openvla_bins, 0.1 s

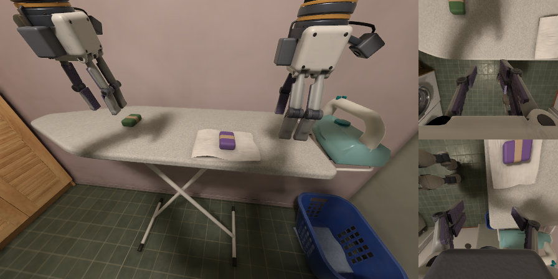R 156 -40 285, 0 81 59, 19 -58 80, 94. L -234 -83 310, 2 71 71, 99 7 -9, 46. Camera 1151, 0 -82 -57

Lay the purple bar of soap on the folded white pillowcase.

128 128 128 128 128 128 199 128 128 128 128 128 128 99
